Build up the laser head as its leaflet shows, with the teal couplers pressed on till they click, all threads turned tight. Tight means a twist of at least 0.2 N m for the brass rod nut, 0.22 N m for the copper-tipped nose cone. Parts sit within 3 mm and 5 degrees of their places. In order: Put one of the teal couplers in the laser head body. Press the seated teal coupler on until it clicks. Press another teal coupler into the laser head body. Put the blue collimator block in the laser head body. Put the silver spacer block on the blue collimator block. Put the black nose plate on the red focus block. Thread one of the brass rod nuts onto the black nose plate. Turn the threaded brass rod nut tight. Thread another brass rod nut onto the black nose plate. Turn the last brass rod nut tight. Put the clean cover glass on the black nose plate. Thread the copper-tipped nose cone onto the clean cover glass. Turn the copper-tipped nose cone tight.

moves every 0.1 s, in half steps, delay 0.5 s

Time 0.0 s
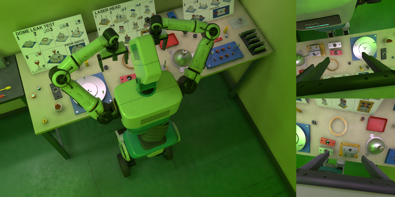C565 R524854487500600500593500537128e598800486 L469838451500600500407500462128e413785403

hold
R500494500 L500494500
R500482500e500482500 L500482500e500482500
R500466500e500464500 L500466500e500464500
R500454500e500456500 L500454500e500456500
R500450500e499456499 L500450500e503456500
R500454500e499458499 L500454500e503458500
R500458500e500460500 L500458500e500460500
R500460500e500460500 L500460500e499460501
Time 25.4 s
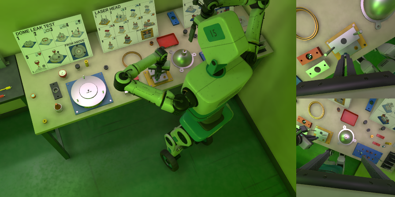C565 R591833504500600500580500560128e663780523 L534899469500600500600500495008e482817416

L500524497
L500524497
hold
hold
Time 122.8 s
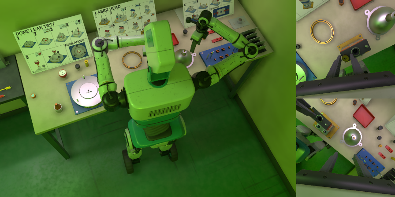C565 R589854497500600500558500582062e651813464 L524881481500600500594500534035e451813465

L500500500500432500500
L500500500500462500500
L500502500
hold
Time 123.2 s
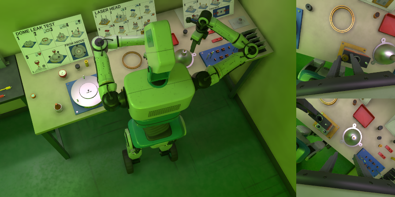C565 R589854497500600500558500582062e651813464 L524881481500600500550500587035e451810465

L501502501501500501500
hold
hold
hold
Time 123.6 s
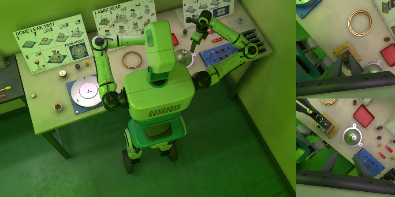C565 R589854497500600500558500582062e651813464 L524881481500600500510500599024e451809465

hold
L501502501500528500500
L501502501500556500500
L501502501500582500500
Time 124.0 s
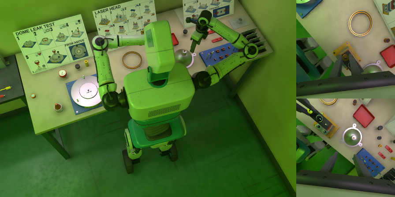C565 R589854497500600500558500582062e651813464 L524881481500600500510500599024e451809465

L501502501500600500500
L501502501500608500500
L501502501499610499500
L501502501499610499500
L501502501500610500500
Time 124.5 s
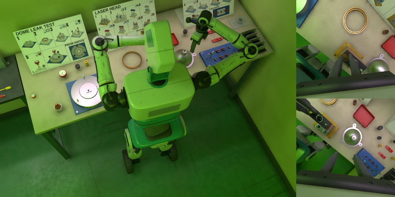C565 R589854497500600500558500582062e651813464 L524881480500600500545500589024e451810465

L503502503501610499500
L503502503501610499500
L503502503500610500500
L503500503500610500500
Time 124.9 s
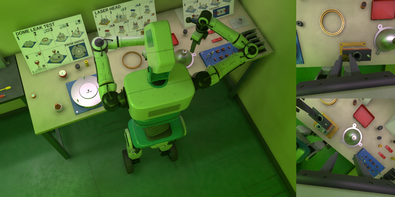C565 R589854497500600500558500582062e651813464 L524881480500600500596500529024e451813465

L504500502500610497500
L504500502500610497500
L504500502499610499500
L504500502499610499500
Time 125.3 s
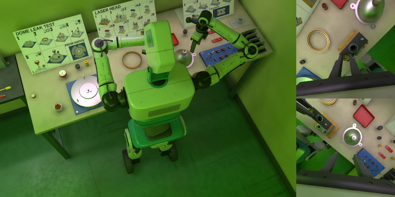C565 R589854497500600500558500582062e651813464 L524881480500600500587500450024e451815466

L504500502499610499500
L504500502499610499500
L503500500499610499500
L503500500499610499500
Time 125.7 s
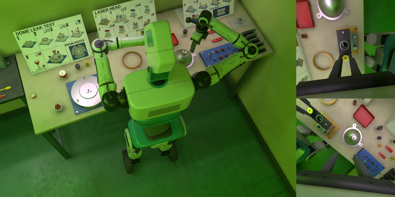C565 R589854497500600500558500582062e651813464 L524881480500600500523500403024e451817466

L503500500499610499500
L503500500500610500500
L503500500500608500500
L503500500500608500500
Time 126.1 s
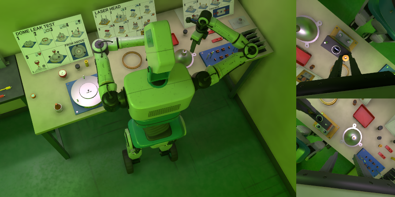C565 R589854497500600500558500582062e651813464 L524881481499600500445499417024e451818466

L503500500500608500500
L503500500500610500500
L501500499500610500500
L501500499500606500510
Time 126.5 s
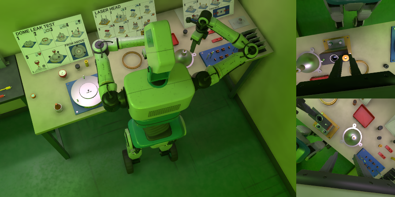C565 R589854497500600500558500582062e651813464 L524881481499600500401499483024e451819466

L501500499500588500500
L500500500500568500500
L500500500500538500500
L500500500500506500500
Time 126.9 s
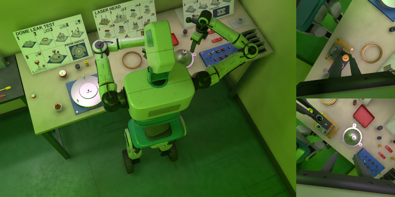C565 R589854497500600500558500582062e651813464 L524881481500600500421499561024e451820466

L500500500500474500500
L500500500500446500500
L500500500500418500500
L500500500500400500500
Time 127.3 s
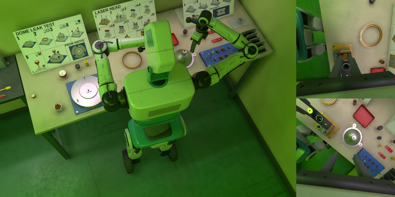C565 R589854497500600500558500582062e651813464 L524881481500600501460499592034e451821466

L500500500500392500500
L500500500500390500500
L500500500499392499500
L500500500499392499500
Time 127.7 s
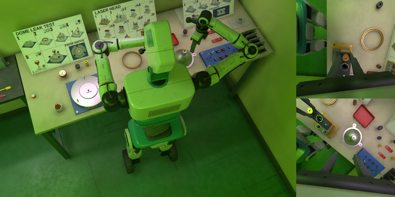C565 R589854497500600500558500582062e651813464 L524881481500600501429499571034e451820466

L500500500500390500500
L500500500500390500500
L500500500500392500500
L500500500500392500500
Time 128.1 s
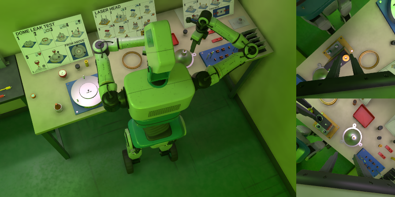C565 R589854497500600500558500582062e651813464 L525881481500600500400500497034e451820466

L500500500500392500500
L500500500500390500500
L500500500500390500500
L500500500501392499500
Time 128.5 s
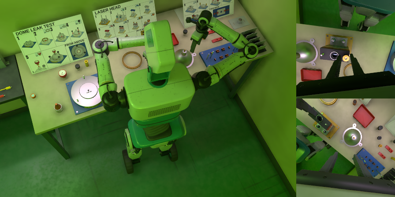C565 R589854497500600500558500582062e651813464 L524881481500600500434499425034e451819466

L500500500501392499500
L500500500500390500500
L500500500500390500500
L501500501500392500500
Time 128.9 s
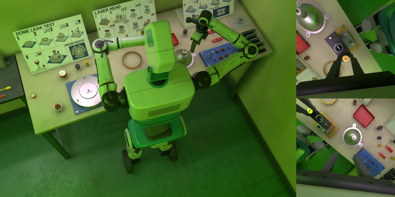C565 R589854497500600500558500582062e651813464 L525881481500600499521499402034e451817466

L500500500500392500500
L500500500500392500500
L500500500500392500500
L500498500500394500479
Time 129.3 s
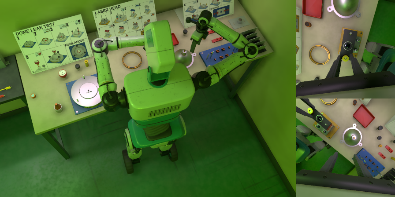C565 R589854497500600500558500582062e651813464 L524881481500600500586500449034e451816466

L500498500500408500500
L500500500500430500500
L500502500500462500500
L501502501499488499500
